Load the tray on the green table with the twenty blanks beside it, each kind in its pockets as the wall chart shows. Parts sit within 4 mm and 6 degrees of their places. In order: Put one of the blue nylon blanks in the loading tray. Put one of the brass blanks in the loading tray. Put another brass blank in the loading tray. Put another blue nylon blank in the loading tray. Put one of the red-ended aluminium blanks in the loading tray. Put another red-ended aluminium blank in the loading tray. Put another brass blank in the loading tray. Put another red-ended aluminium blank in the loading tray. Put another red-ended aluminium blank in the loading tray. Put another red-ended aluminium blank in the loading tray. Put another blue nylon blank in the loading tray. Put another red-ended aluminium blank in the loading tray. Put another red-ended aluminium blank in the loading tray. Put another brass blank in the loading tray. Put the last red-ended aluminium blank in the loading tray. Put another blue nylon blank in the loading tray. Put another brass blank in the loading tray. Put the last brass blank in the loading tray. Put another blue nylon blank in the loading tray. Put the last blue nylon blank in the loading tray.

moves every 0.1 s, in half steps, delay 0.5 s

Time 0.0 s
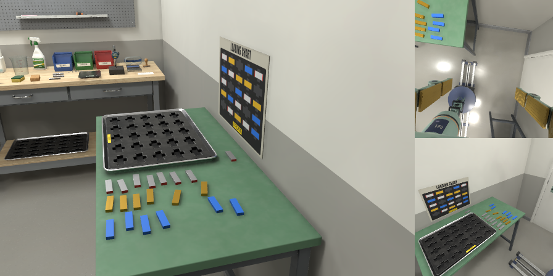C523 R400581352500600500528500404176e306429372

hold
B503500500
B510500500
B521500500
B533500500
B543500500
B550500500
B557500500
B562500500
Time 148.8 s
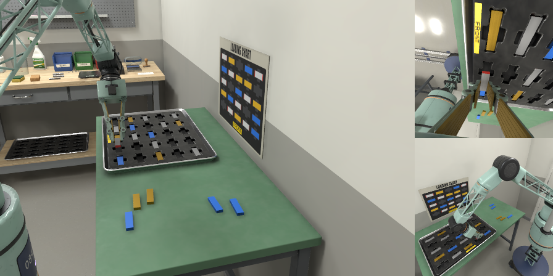C523 R400648591516581444596500527020e375494556

hold
R500506500
R500512500
R502522499
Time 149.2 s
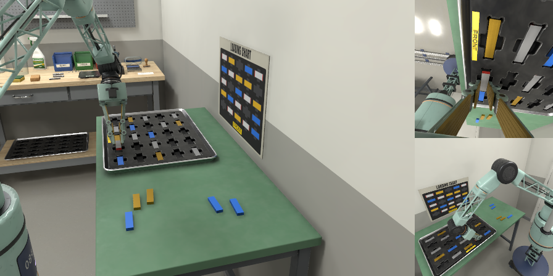C523 R400651593516582445596500528020e375497558

R500530500
R500526500
hold
R500502500
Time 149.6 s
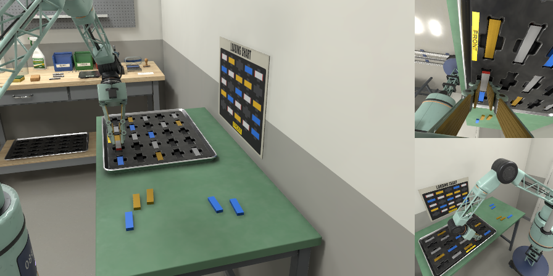C523 R400652593516582445596500528020e375498559

hold
hold
R500500500500500500510
R500500500500500500505
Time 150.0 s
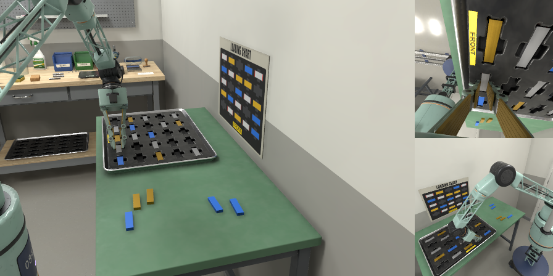C523 R400657593516581444596500527020e375501561

hold
hold
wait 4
R500492500
R500476500
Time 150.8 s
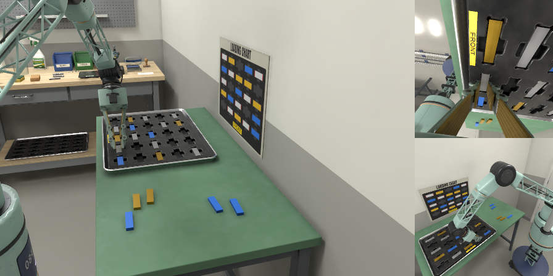C523 R400657593516582445596500528020e375501560

R503456492
R508442476
R515448448
R522468418
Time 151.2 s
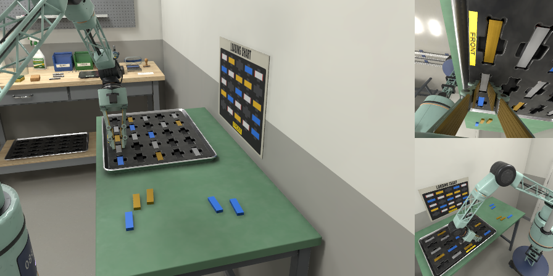C523 R400657593516582445596500528026e375501560

R529486396498502501500
R533494390
R531498391
R528498390
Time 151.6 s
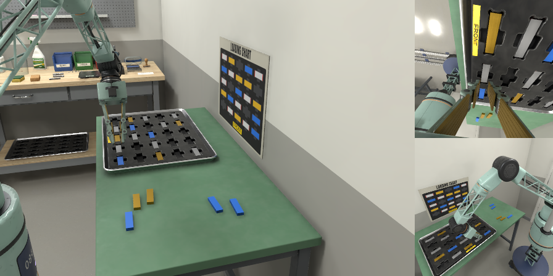C523 R402647588516582445596499528026e376491554

R530498389497502499500
R533498390
R533500390
R530500389
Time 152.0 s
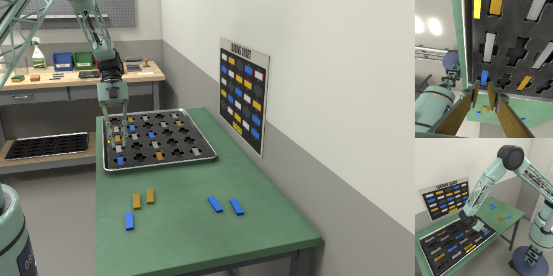C523 R407645568516582446596500527026e380481547

R530498389498502501500
R531498391
R531500391497502499500
R531500391
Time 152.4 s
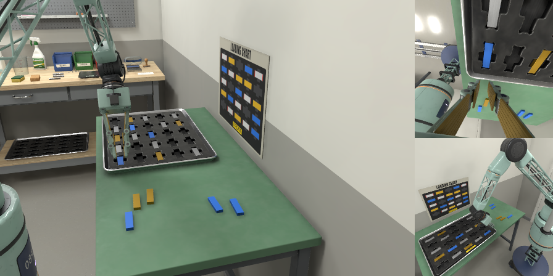C523 R414645546515583446596500526026e386472539

R532500388
R533498390
R531500391
R531500391497502499500
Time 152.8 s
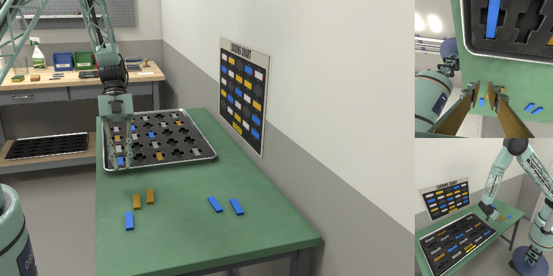C523 R421645523514583446597500525026e393465530

R530502389
R531506391
R528516404
R522530427
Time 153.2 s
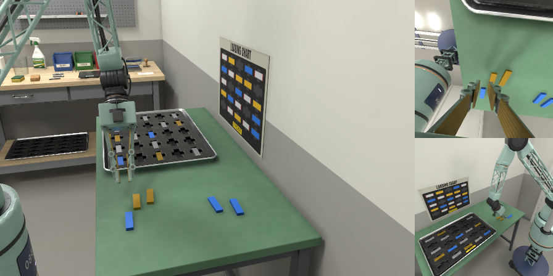C523 R427645500514583446597500525026e402461521

R515536453
R506530477
R504520494
hold
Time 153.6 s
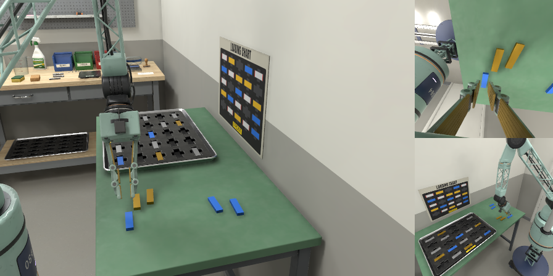C523 R434647475513583445597501524026e417459511

hold
hold
R500510500500500500503
R500520500
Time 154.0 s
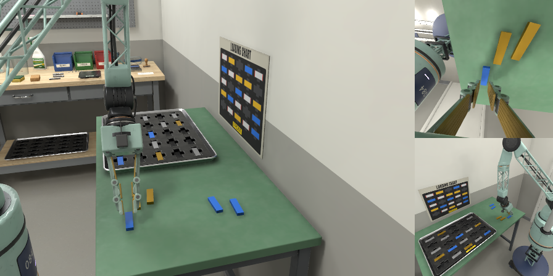C523 R436652468513582445597501524026e424464512

R500526500
R500522500
R501514502
R501504502
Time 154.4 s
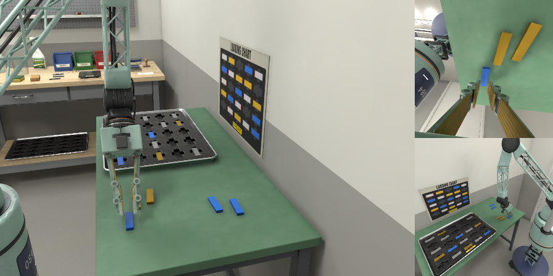C523 R436654468514582444597500524026e424466515

hold
hold
R500500500500500500481
hold
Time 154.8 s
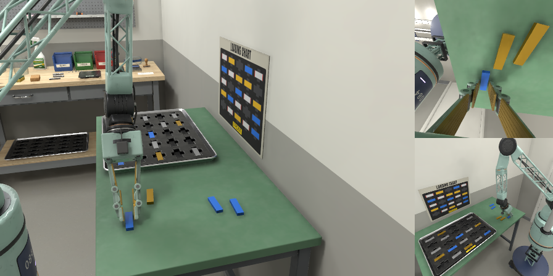C523 R437658468513582444597500524029e427471518

hold
hold
R500498500
R500486500
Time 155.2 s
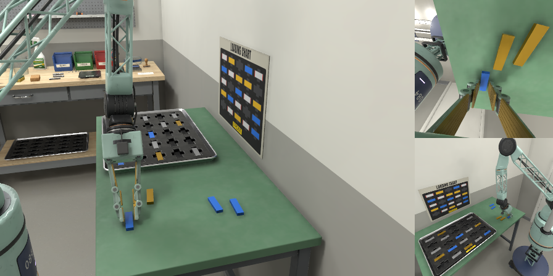C523 R436658468514582444597500524029e427471518

R500470504
R498452519
R497444539
R493452568
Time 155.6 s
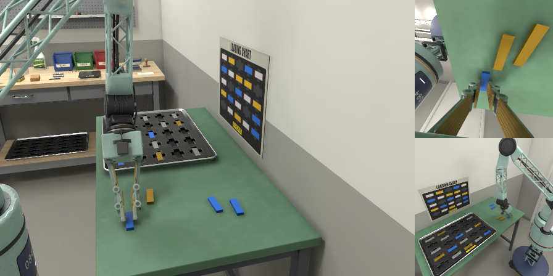C523 R436658468514582444597500524020e427471518

R491470591
R492488606
R491498609498498501500
R491502609
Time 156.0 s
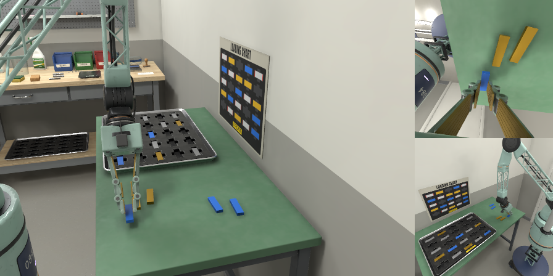C523 R436649472514582445597500524020e420462512

R491502609
R491502609
R491502609503498501500
R492504611
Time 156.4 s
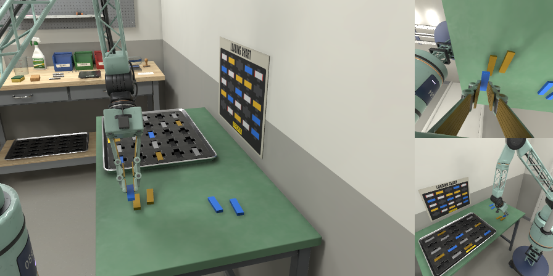C523 R434645493514581444597500524020e410461518

R491504609
R491504609
R491502609502498499500
R491502609
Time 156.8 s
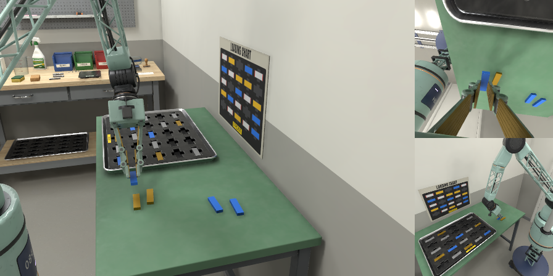C523 R432645515515581443597500525020e403465526

R491504609
R491506609503498501500
R492510606
R494522588
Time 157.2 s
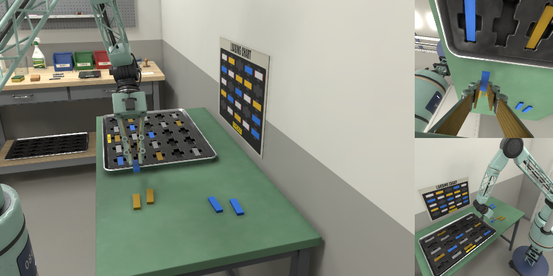C523 R430645538515581444597500526020e398472534

R495532563502498499500
R497534535
R499526516
R500516504
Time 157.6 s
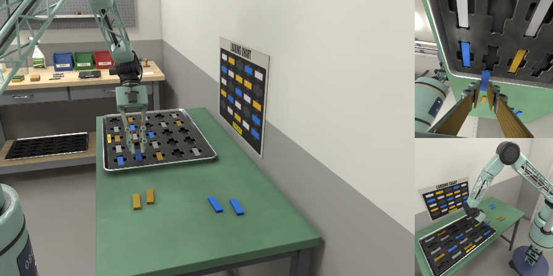C523 R428645561515581444596501527020e394480543

hold
hold
hold
R500508500
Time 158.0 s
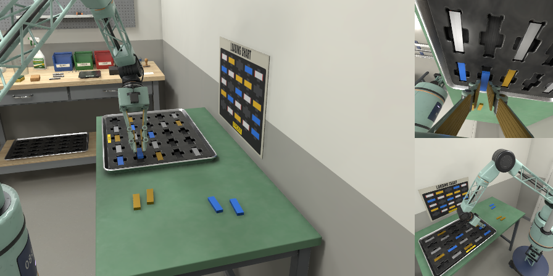C523 R427650569516581443596501527020e394487548

R500516500
R500528500
R500530500
R500520500
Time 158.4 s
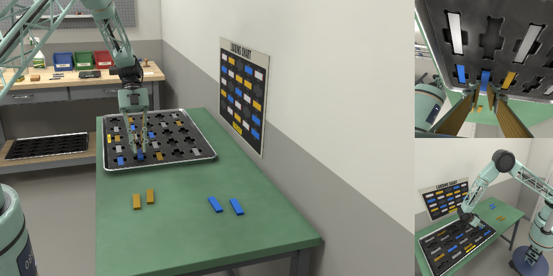C523 R427651570516582445596500528020e393488548

hold
R500500500
hold
R500500500500500500510
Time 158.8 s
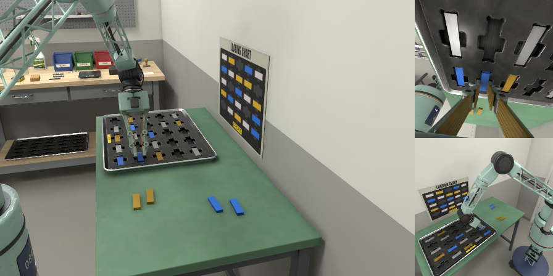C523 R427656570516581444596500527020e394490550

R500500500500500500505
hold
hold
R500498500
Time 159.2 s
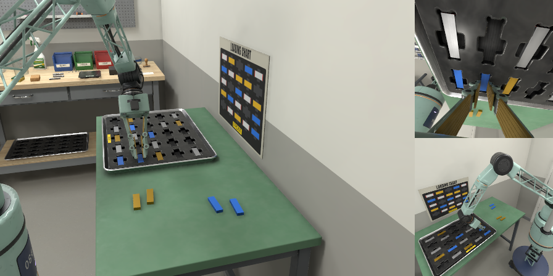C523 R427657570516582445596500528020e394492551

R500484500
R501466497
R501450484
R504444467
